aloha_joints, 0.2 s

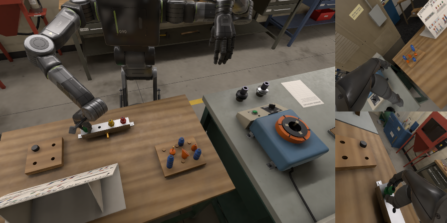R joints 86 20 -112 71 -90 104 -5, 471 -211 898, 0 0 -100, -56 -83 0, 20, tips 15 29 124, 24 65 125, 6 63 125, -10 41 56, -22 42 51. L joints 103 86 -63 128 91 -93 41, 335 352 1222, 0 0 -100, -100 0 0, 96, tips 15 12 123, 21 -106 124, 4 -106 125, -13 -107 122, -28 -104 102. Torso joints 361. Base. Camera 967 97 1640, -62 9 -78, 7 100 6
[1.803, 1.502, -1.101, 2.227, 1.581, -1.631, 0.718, 1.00, 0.015, 0.012, 0.123, 0.021, -0.106, 0.124, 0.004, -0.106, 0.125, -0.013, -0.107, 0.122, -0.028, -0.104, 0.102, 1.499, 0.355, -1.947, 1.237, -1.566, 1.813, -0.094, 0.21, 0.015, 0.029, 0.124, 0.024, 0.065, 0.125, 0.006, 0.063, 0.125, -0.010, 0.041, 0.056, -0.022, 0.042, 0.051, 0.361, 0.000, 0.000, 0.000]

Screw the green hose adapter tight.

[1.803, 1.500, -1.101, 2.227, 1.581, -1.631, 0.720, 1.00, 0.015, 0.012, 0.123, 0.021, -0.106, 0.124, 0.004, -0.106, 0.125, -0.013, -0.107, 0.122, -0.028, -0.104, 0.102, 1.441, 0.342, -1.852, 1.003, -1.364, 1.856, 0.207, 0.05, 0.017, 0.051, 0.116, 0.022, 0.052, 0.122, 0.006, 0.053, 0.121, -0.010, 0.042, 0.056, -0.021, 0.041, 0.051, 0.361, 0.000, 0.000, 0.000]
